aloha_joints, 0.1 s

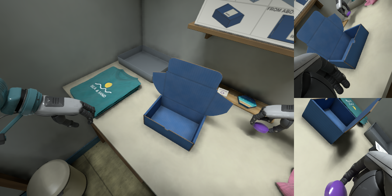R joints 71 93 -78 100 119 -49 -61, 415 -452 891, 3 -5 -100, 60 80 -2, 27, tips 15 17 124, 15 73 126, 6 45 63. L joints 28 62 -12 135 86 -73 -20, 385 214 969, 13 -6 -99, -36 93 -10, 27, tips 15 -26 124, 21 -68 126, 4 -68 125. Torso joints 273. Base. Head 0 47. Camera 161 0 1328, 68 0 -73, 0 -100 0
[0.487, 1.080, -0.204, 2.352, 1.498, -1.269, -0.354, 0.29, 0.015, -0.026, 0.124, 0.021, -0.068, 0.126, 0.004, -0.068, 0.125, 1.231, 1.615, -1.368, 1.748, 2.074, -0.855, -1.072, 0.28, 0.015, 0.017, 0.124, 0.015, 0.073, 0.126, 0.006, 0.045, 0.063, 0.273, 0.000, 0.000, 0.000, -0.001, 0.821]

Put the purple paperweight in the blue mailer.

[0.487, 1.080, -0.204, 2.352, 1.498, -1.269, -0.355, 0.29, 0.015, -0.025, 0.124, 0.021, -0.068, 0.126, 0.004, -0.068, 0.125, 1.223, 1.638, -1.360, 1.848, 2.120, -0.915, -1.145, 0.13, 0.016, 0.036, 0.121, 0.017, 0.055, 0.121, 0.006, 0.045, 0.063, 0.273, 0.000, 0.000, 0.000, -0.001, 0.821]
